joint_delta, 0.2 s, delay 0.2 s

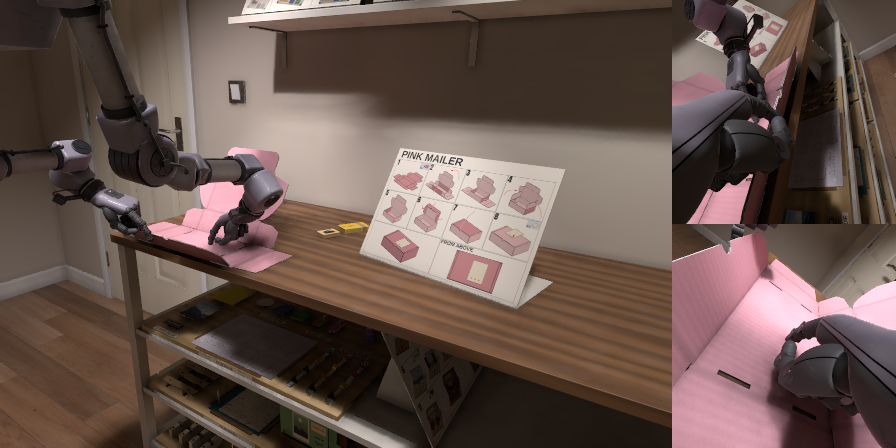R joints 15 -6 68 38 -76 -85, 465 -89 799, 2 12 -99, 19 97 12, 0, tips 33 78 94, 27 116 119, 5 41 64, -11 37 59, -27 36 54. L joints -18 -3 108 42 -69 -78, 329 122 833, 17 -14 -98, -39 90 -20, 0, tips 33 -78 94, 26 -105 123, 5 -40 64, -11 -38 58, -27 -36 54. Torso joints 673. Base. Camera -379 -879 1217, 84 47 -29, 49 -87 2

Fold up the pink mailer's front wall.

R496494497477500499500i499486506m500500500r500500500l500500500 L586500449504447565500t500500500i501491497m500500500r500500500l500500501 B500500500
